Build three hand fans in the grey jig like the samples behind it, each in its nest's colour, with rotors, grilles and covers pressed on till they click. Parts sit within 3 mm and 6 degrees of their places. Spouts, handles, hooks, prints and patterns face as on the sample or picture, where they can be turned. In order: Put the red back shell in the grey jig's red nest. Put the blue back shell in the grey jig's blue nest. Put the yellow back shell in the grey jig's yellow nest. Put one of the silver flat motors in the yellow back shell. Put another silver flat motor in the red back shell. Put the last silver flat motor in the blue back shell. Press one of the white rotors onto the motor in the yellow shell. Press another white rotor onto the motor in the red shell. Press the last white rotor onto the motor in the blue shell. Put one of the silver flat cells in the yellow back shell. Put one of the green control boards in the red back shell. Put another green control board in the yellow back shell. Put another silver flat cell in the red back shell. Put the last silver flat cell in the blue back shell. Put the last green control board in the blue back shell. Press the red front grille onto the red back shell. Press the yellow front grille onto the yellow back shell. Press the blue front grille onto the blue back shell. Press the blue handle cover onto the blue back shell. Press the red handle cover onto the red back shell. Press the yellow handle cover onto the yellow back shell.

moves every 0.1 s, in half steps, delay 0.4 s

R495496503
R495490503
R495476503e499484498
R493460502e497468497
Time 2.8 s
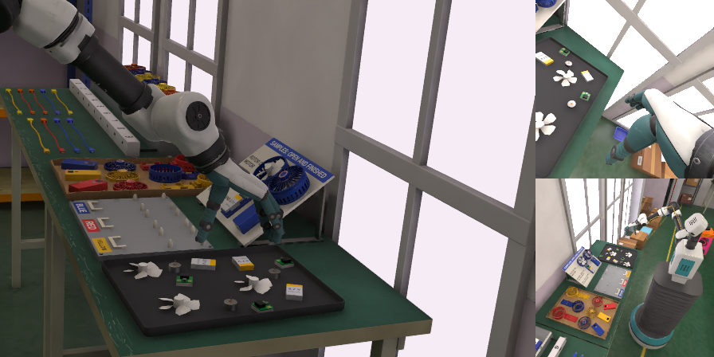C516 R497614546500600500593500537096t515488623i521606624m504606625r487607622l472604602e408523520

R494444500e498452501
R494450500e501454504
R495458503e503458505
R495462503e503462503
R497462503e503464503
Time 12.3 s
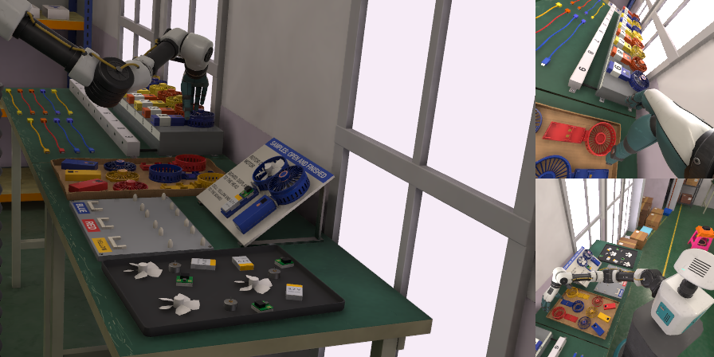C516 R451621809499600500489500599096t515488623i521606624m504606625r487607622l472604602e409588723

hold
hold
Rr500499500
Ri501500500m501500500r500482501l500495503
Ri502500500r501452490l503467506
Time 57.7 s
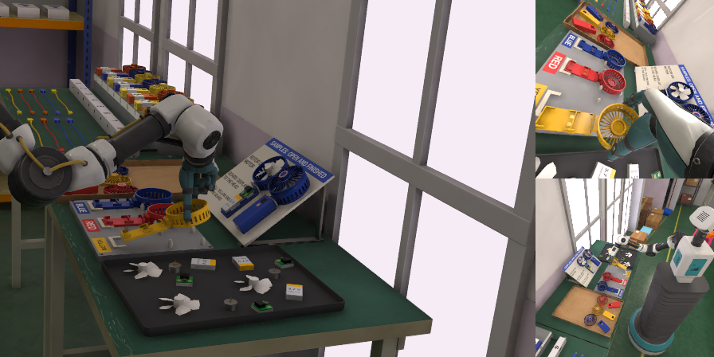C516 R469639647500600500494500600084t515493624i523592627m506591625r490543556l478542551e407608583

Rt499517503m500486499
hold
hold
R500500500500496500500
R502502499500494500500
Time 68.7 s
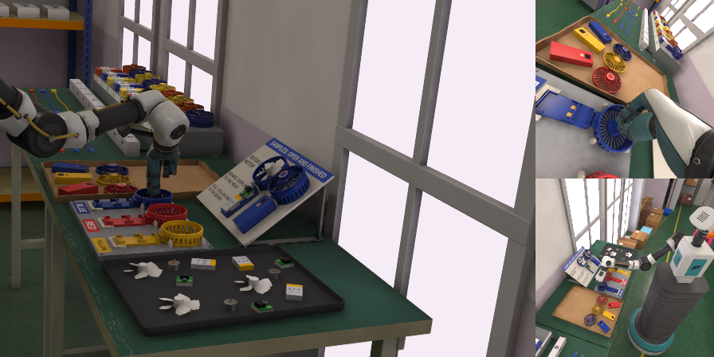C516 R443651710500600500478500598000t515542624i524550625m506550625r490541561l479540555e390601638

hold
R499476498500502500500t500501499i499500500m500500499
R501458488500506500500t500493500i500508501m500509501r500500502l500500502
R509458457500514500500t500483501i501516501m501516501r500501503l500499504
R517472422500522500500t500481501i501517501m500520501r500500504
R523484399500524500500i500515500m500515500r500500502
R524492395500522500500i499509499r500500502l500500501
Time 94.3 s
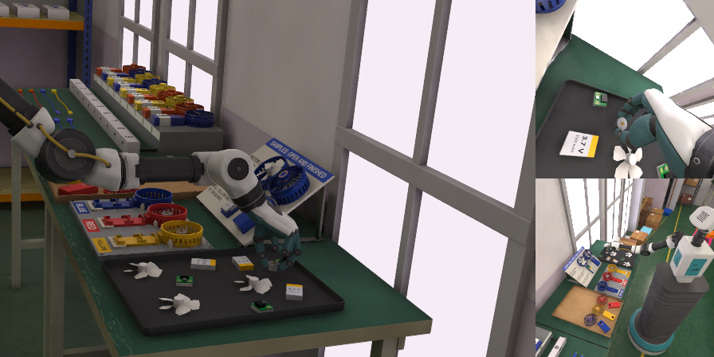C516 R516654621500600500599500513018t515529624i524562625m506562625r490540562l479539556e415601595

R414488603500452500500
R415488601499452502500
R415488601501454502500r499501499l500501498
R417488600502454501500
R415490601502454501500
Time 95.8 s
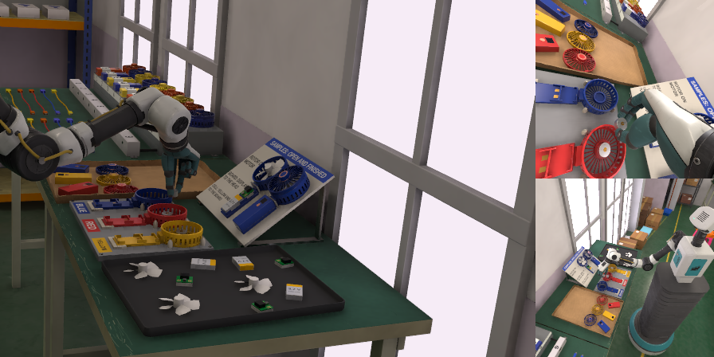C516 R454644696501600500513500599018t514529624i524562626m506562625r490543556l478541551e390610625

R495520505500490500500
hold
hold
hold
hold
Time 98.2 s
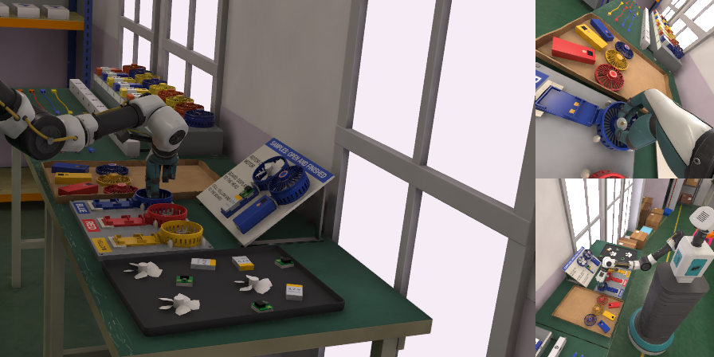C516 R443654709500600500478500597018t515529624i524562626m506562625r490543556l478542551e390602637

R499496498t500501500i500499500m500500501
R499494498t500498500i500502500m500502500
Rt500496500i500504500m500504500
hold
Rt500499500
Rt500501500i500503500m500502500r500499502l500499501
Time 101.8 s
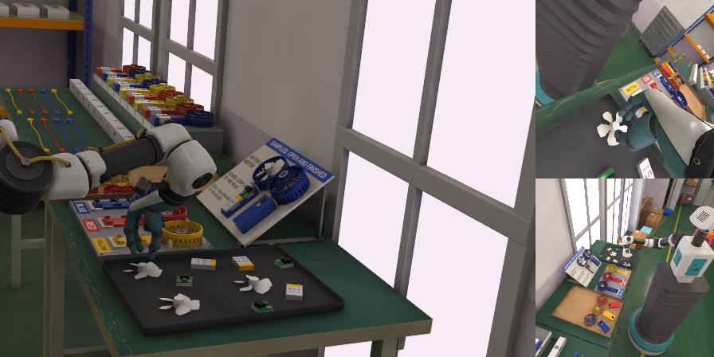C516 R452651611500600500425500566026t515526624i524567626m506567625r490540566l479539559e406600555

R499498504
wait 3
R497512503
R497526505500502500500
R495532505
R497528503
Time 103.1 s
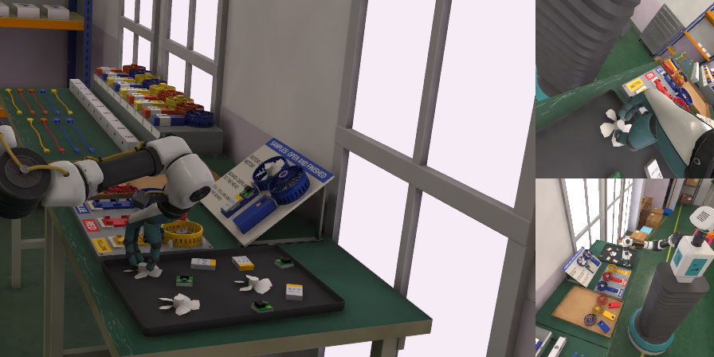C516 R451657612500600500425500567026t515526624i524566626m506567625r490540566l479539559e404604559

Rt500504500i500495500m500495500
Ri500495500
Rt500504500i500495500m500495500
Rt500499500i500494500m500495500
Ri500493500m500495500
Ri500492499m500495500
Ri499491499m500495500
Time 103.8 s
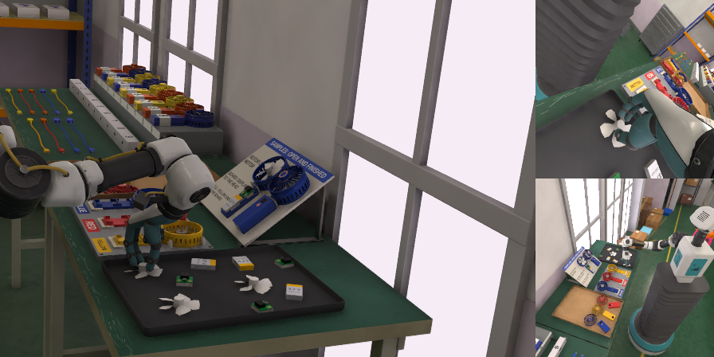C516 R451657612500600501425499567021t515528624i524565626m506564625r490540566l479539559e404604559

Ri499491499m500495500
Rm500494500
Rt500504500i499496499m500499500
Rt501510498i499497498m500498498r500500499l500500499
Rt502517496i499495498m499496497r500500497l500500497
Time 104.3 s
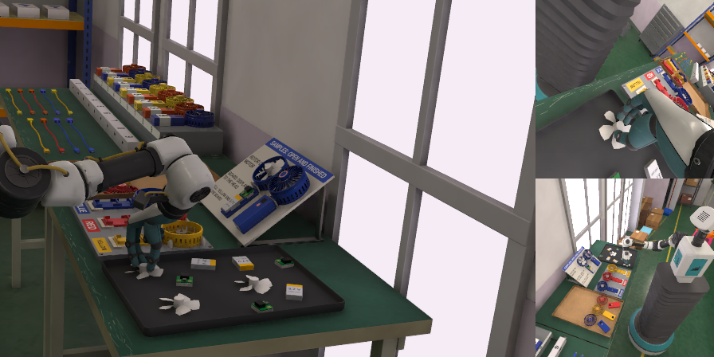C516 R452657612500600501425499567017t515526625i524559626m506557626r490540566l479539559e404604559

Rt502520494i498492497m499493496
Rm499494497r500500497l501500497
R497490503498502499500t502519495i498491497m500493497r500500497l501501498
R498468508498506499500l501501498
R505448526500516500500i498489496r500500497l500501498
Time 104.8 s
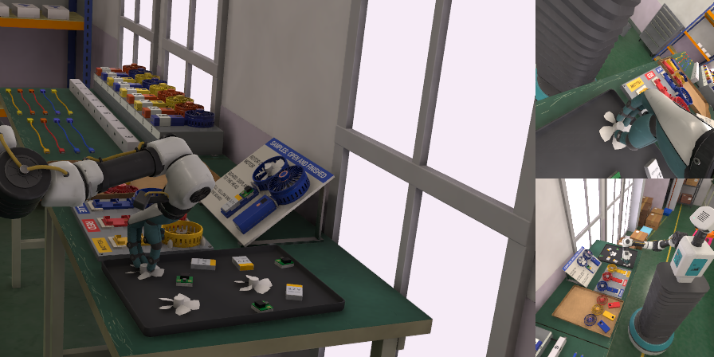C516 R452657612500600500425500567013t515527625i524555626m506553625r490540565l479539558e404604559

R517444552500528500500
R526452580500536500500t502512497i498491496m499495497r500501497l500500498
R530464597500538500500l500501498
R534472606501538498500r500501498
R534480606501538498500t502514496m500495498r500501498l500501498
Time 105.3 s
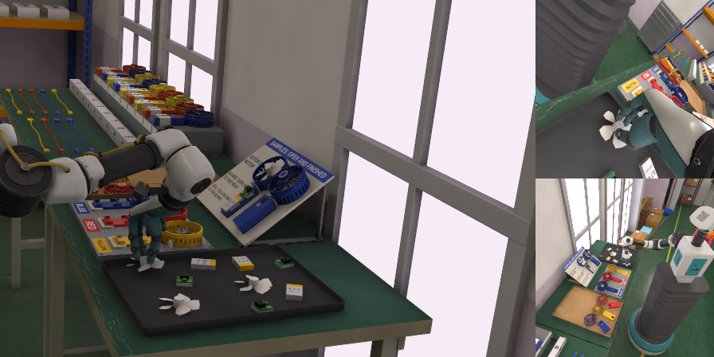C516 R453651616500600500431500572010t514529624i524555626m507553625r490540560l479540554e406602559

R533490600501540498500t502516496i497491497
R530500595500540500500t502517495i497490496m500494497r499501499
R523510575500534500500t503518495i497489496m499493497r499501499
R514516547501526498500
R507516520499518498500r500501499
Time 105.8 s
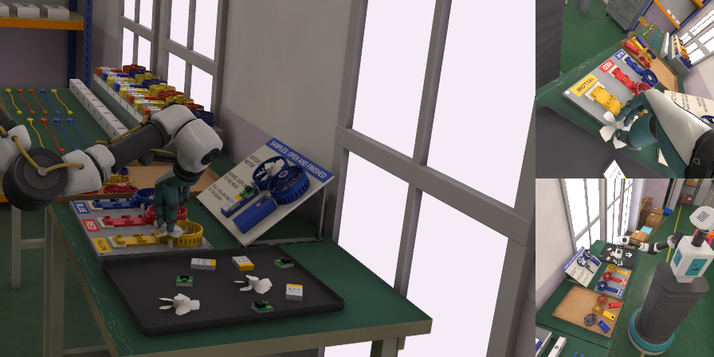C516 R460644638500600500456500590011t514528624i525555625m506552625r490541557l478541552e408607577

R500508506
R498500501501502498500
hold
hold
hold
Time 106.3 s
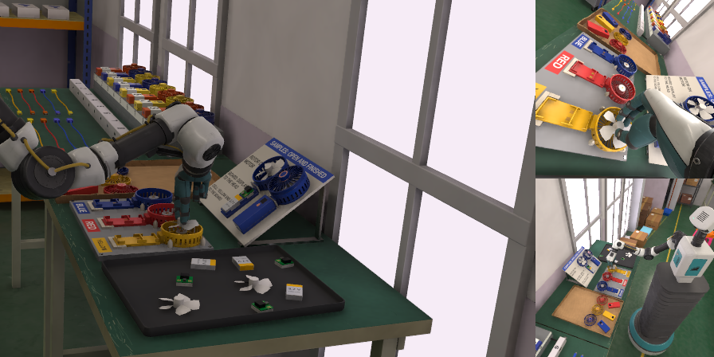C516 R466647655499600500482500598010t515529624i524555626m506552625r490542556l478541551e406610593

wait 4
R497496497
hold
hold
hold
R499498502500512500500
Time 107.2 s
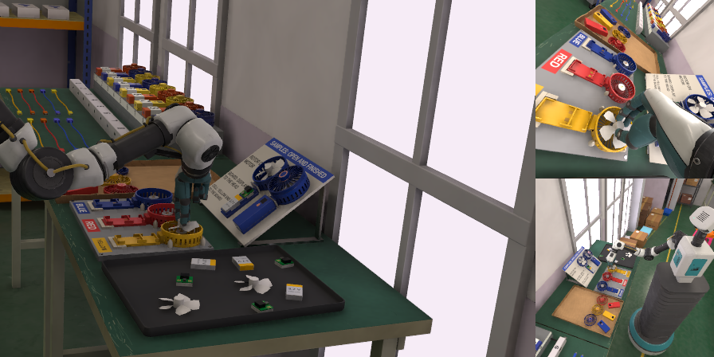C516 R466647655500600500483500599010t515529624i524555626m506552625r490543556l478541551e405610593

R501502502500522500500
R499506502500518500500
R496508501
R498510501501502498500
R498510501
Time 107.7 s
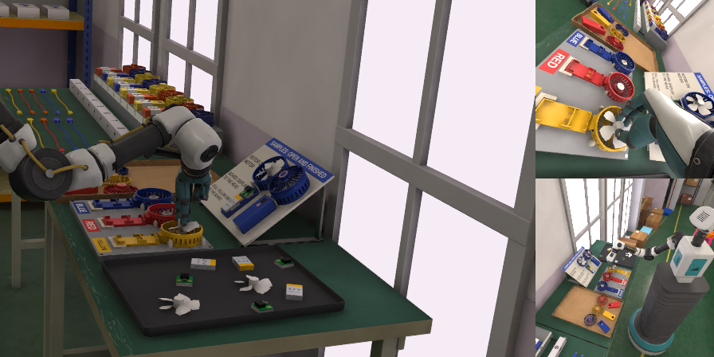C516 R466647655500600500488500599010t515529624i524555626m506552625r490543556l478541551e405610593

hold
hold
hold
R496508499
R496518499
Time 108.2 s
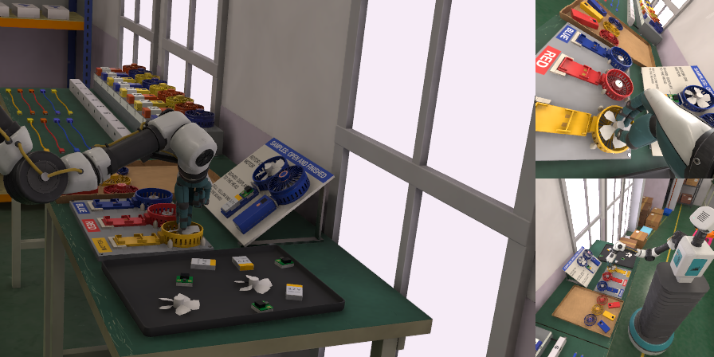C516 R467650655500600500494500600010t515529624i524555626m506552625r490543556l478541551e403612592

R497526497
R497534497t502519494i497489495m500496498
R497540497i498492496m500494497
R497546497
R497546497
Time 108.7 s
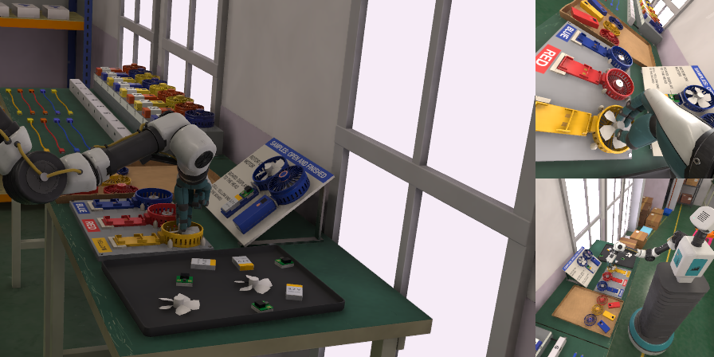C516 R467650655501600501494499600010t515528625i524554626m506551624r490543556l478541551e403612592

R497542497
R497532497
R497522497
R497510497
R497502497
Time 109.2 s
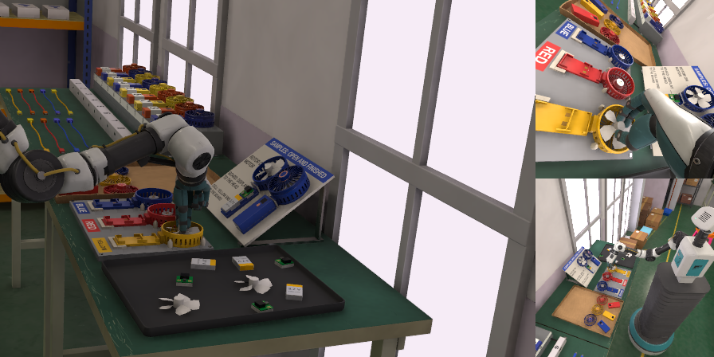C516 R467651655503600501494500600010t514527624i524553624m506550623r490543556l478541551e403612593

R497502497
hold
hold
R496500499t501510498i499495499m500497499
R498496499t500499500i500499500m500499500
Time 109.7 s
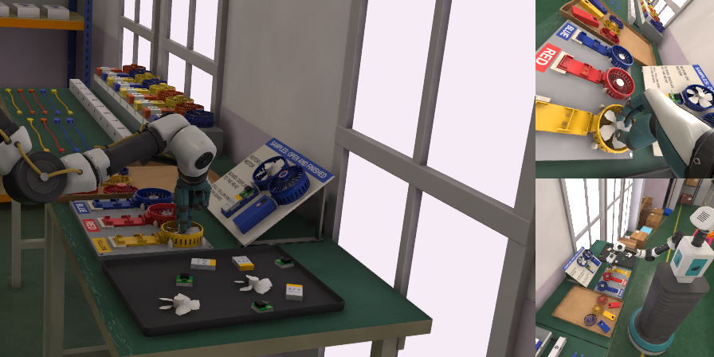C516 R467651655501600500494500600010t514528624i524554625m506551623r490543556l478541551e403612592

R498496501t500498500i500502500m500502500
R498496499t500496500i500504500m500504500
Rt500494499i502512500m500514500r500499502l500499501
R498494499t500496500i501514500m500517501r500497503l500498505
R498490501t501501500i499513500m500515501r500498506l501498505
R498486501t501505500i498507500m500505501r500499504l501498504
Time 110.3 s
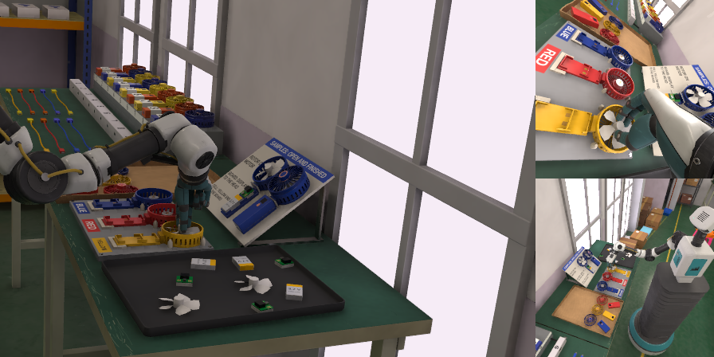C516 R467651655500600500494500600013t514525624i525555625m506552624r490543556l478541551e403612592

R498482501i498500500r500500503l501500504
R498482501t500503500i499497500m500498500r500500502l500500504
R498486501r500500502
Rm500499500r500500502
Rr500500502
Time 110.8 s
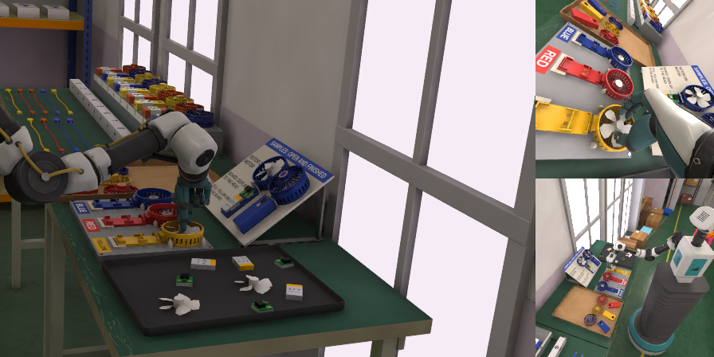C516 R467649655500600500494500600030t515525624i524570625m506569625r490540561l479539556e403612592

Rr500500502
Rr500500502
R498488499500502500500
R499472498499504502500
R506464487499512502500
R520470472500524500500
R533484453500534500500
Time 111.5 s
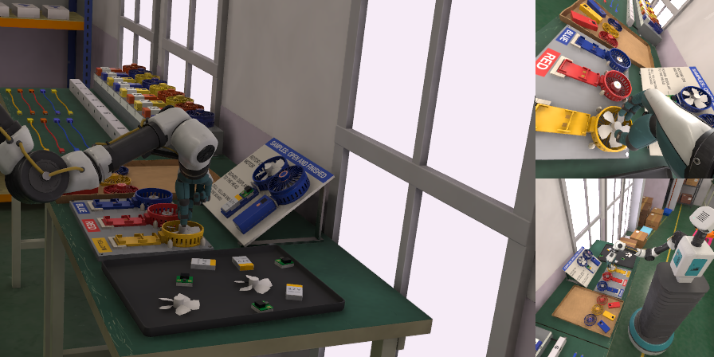C516 R467647655500600500494500600026t515526624i523567625m506567625r490540565l478539560e403611592

R545494440500538500500
R551500433500538500500
R555504428501538498500
R557504426501538498500
R558506424498538499500
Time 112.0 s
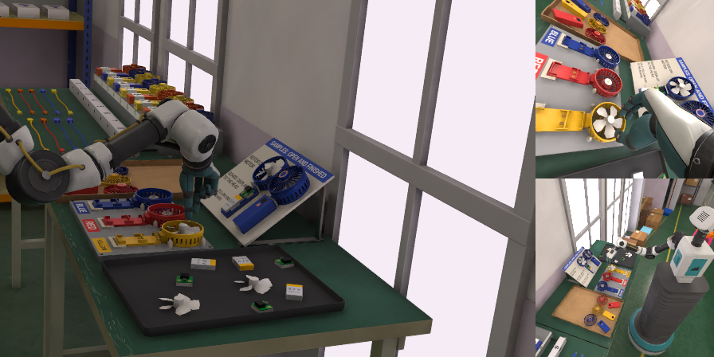C516 R471642650499600500510500600026t515526624i523567625m506567625r490540566l478539560e405610586

R558506422498538499500
R558508422500538500500
R557508426501536498500
R556510430499536498500
R551512433498538499500
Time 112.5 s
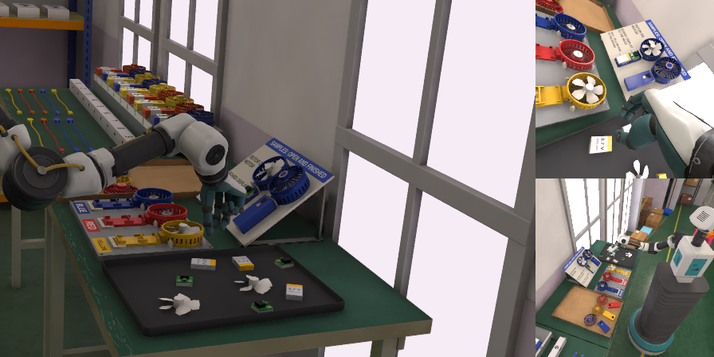C516 R486643631499600500543500590026t515526624i523567625m506567625r490540566l478539560e408605571

R545514440498538499500
R533516453499532498500
R520514472501524498500
R507508489501516498500
R501502498
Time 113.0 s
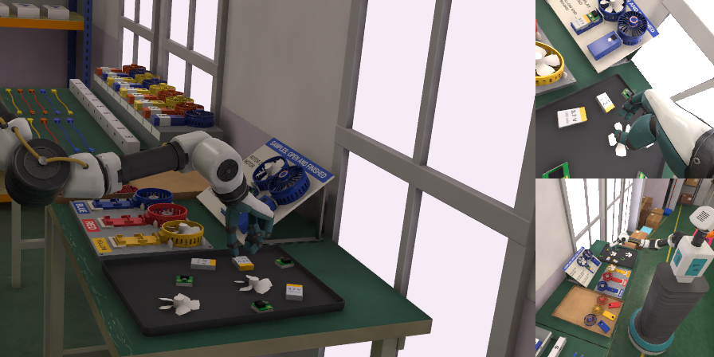C516 R501647612499600500570501571026t515526624i523567625m506567625r490540566l478539560e411601565

hold
hold
hold
hold
hold
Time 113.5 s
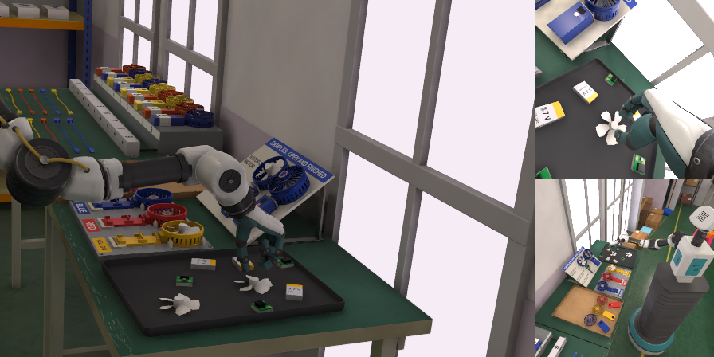C516 R507650605500600500583500556026t515526624i523567625m506567625r490540566l478539560e411601566

hold
R497512503
R497528505499498502500
R497534505
R498528501
R498516501
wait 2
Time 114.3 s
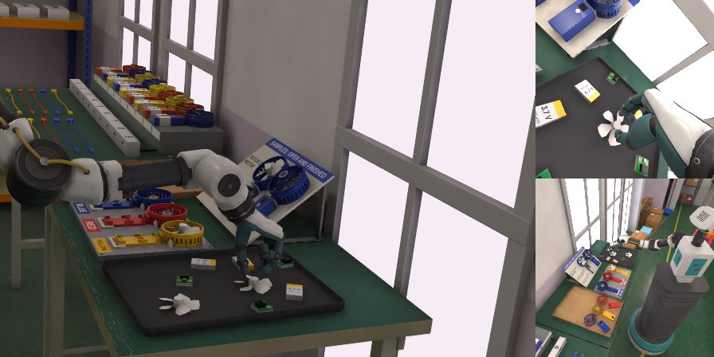C516 R507654606499600500582500557026t515526624i523567625m506567625r490540566l478539560e411602568

hold
hold
hold
Rt500504500i500496500m500496500
hold
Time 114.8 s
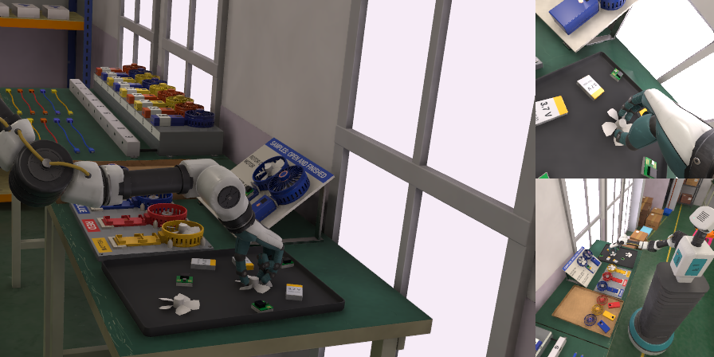C516 R507658606499600500582501557026t515526624i523567625m506567625r490540566l478539560e411602570

Rt500504500m500496500
Rt500504500i500496500m500496500
Rt500504500i500496500m500496500
Rt500504500i500496500m500496500
Rt500499500i500496500m500496500
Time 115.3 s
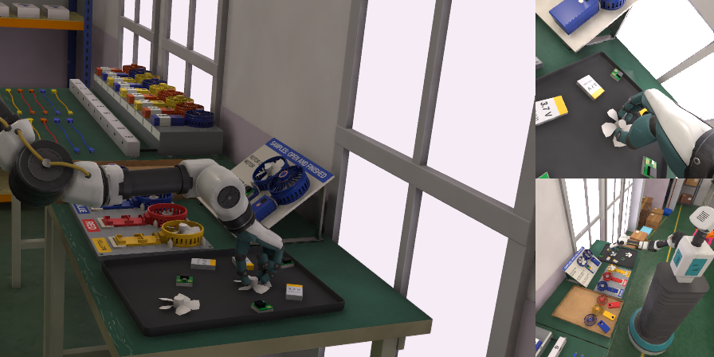C516 R507658606499600500582501557021t515529624i523564625m506564625r490540566l478539560e411602570

Rt500503499i500499500m500499500
Rt501510497i499497499m500497498r500500498l501500498
Rt502518494i499495497m500495497r500500497
R496486501499498498500t502518494i499493497m500494497l501500497
R493466504499494498500t501516495i499492497m500493497r500500497l501500497
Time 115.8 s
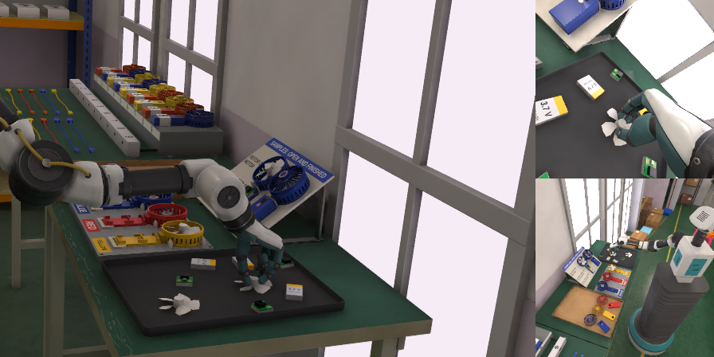C516 R507658606499600500582501557014t515531625i524560626m506559625r490540566l478539560e411602570

R484450521501484498500r500500497
R467446547500474500500l500500498
R450454570500466500500r500500497l500500498
R438466583500462500500
R434476592500462500500r500501497l500501498
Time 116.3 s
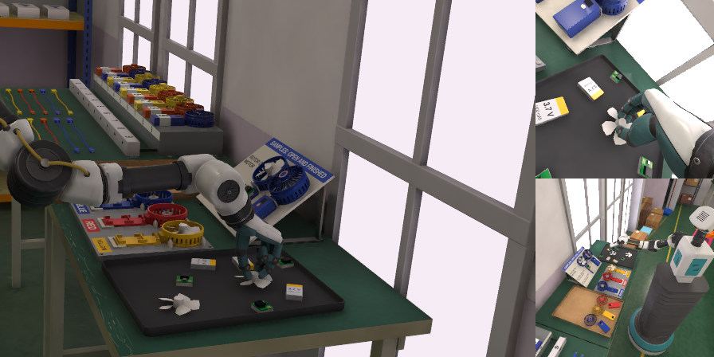C516 R506654606500600499580500560011t515534624i524560625m506560625r490540562l479539556e411602568

R433484596500464500500
R433486596499466502500
R433488594499468502500r499501498l500501498
R433488596502466501500
R433490594502466501500
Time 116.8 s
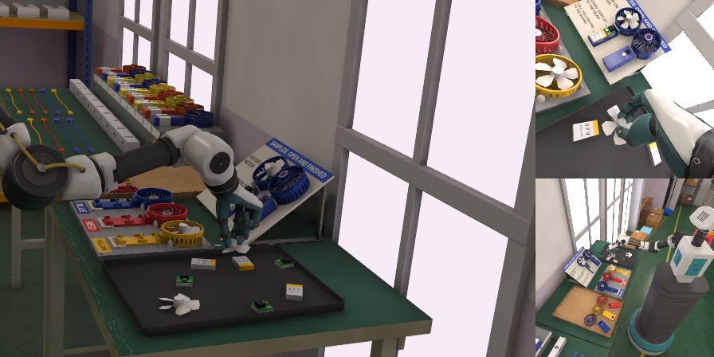C516 R493645626501600499558500581011t515534624i524560625m506560625r490540558l479540553e409605570

R433492596500466500500m499492497r500502499l500501499
R433492594500468500500
R433494594499466502500
R431496593499464502500
R437502589500464500500
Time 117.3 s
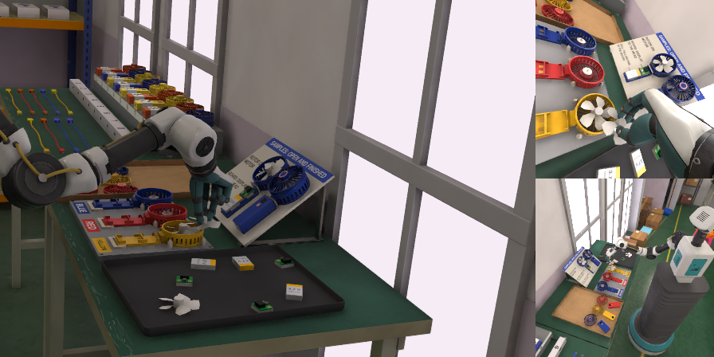C516 R476643650501600500531500595011t515534624i524560625m506560625r490541556l478541551e404611585

R440510583500464500500
R452516564500468500500
R469518539500474500500
R485516517500484500500
R495506505
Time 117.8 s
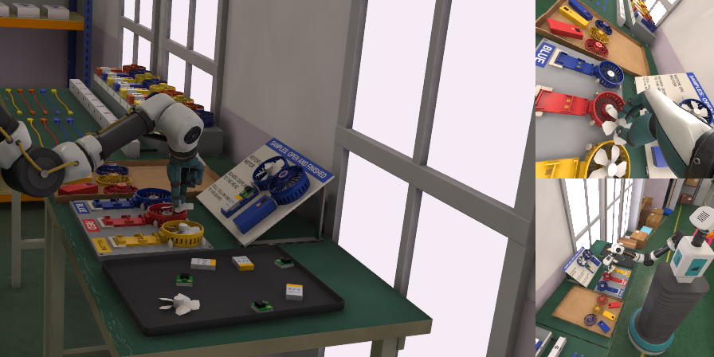C516 R459644674501600499500501600011t515534624i524560625m506559625r490543556l478542551e397613608

R496500499502498501500
hold
R498496499
hold
hold
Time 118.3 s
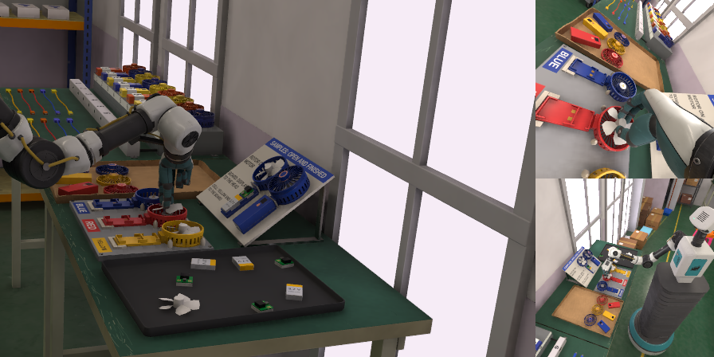C516 R454648682500600499484501599011t515534624i524560625m506559625r490543556l478542551e395611617

hold
R501496498
R505498497
R505506497
R501514498
R496512499
hold
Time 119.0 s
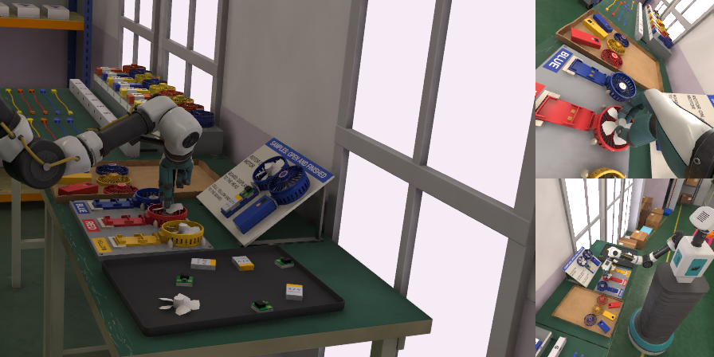C516 R454648681500600500484500599011t515534624i524560625m506559625r490543556l478542551e395611616

R496500501498500499500
hold
hold
hold
R498508499
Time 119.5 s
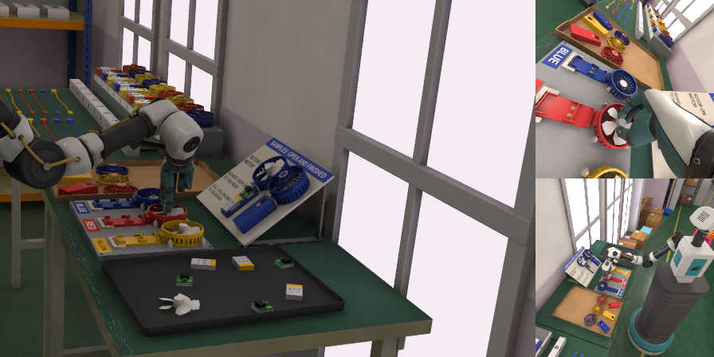C516 R455650681500600500484500599011t515534624i524560625m506559625r490543556l478542551e396611616

R498516499
R496524499
R496530499
R496538499
R497546497
R499546498
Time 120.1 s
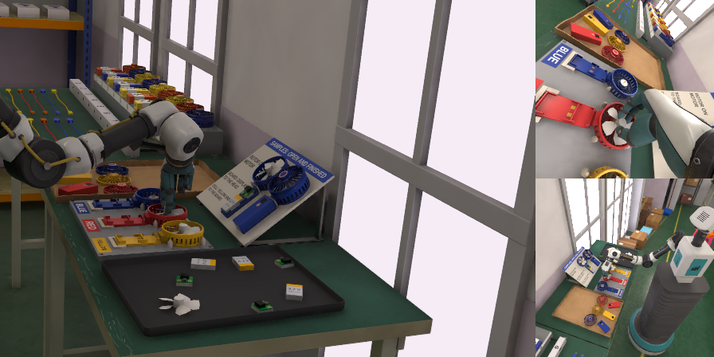C516 R455651681500600500484500599011t515534624i524560625m506559625r490543556l478542551e396611616

R499544498
R499534498
R499522498
R499512498
R499504498
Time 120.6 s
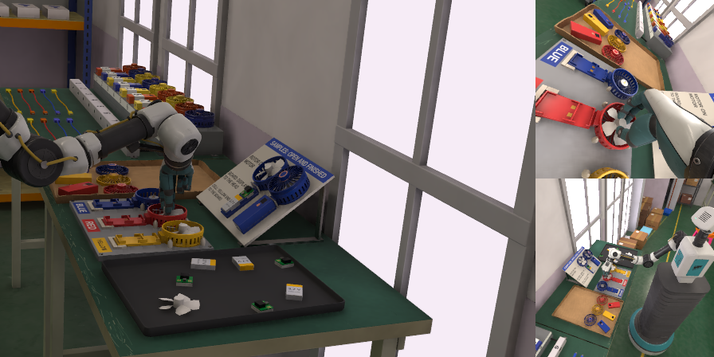C516 R455651681502600501484500599011t515534624i524559624m506559625r490543556l478542551e396610617

R497502497
hold
hold
R498498499t501512497i499494499m500495498
R498496501t500504499i500498499m500498499
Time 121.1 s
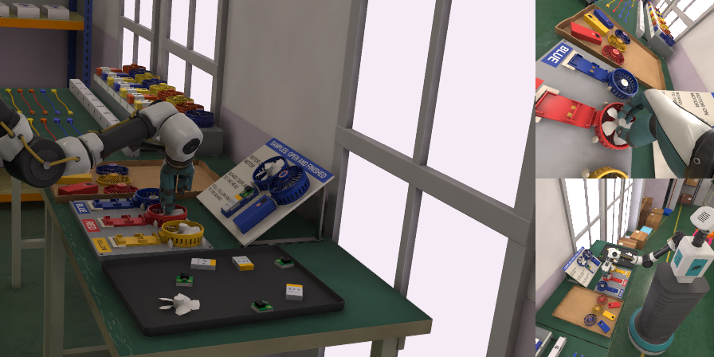C516 R455651681500600499484501599010t515534624i524560625m506559625r490543556l478542551e396611616

R498494501t500499500i500501500m500501500
Rt500497500i500503500m500503500
Rt500495500i500505500m500505500
R496494499t500494500i500506500m500507500r500498504l500498504
R496490499i500504500l500499503
R498486499r500498507l501498506
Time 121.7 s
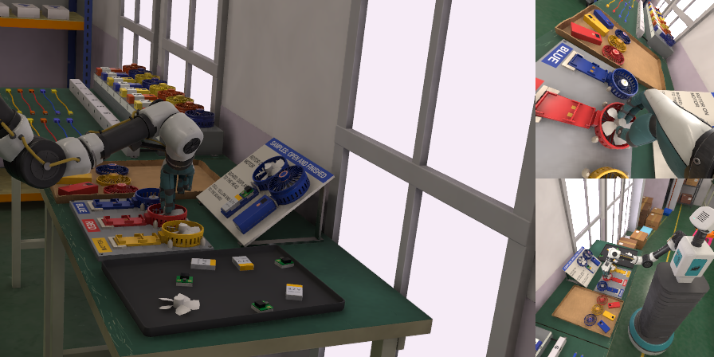C516 R455651681500600499484501599013t515533624i524561625m506560625r490543556l478542551e396611616

R498482501m501501500r500500504l501499502
R498482501i499500500r500500503l500500502
R498486501r500500502l500500502
Rr500500502
Rr500500502
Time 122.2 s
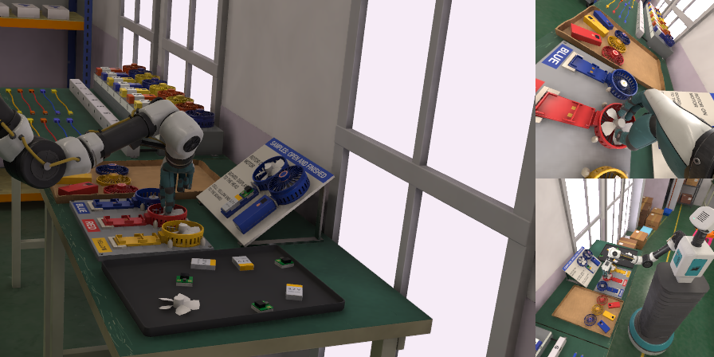C516 R455650681500600499484501599026t515527624i524567625m506567625r490541560l478540554e396611616

Rr500500502l500500502
hold
R496488499500502500500r500499501l501500501
R496474499502506501500
R499466489502518501500
R502472476502536501500
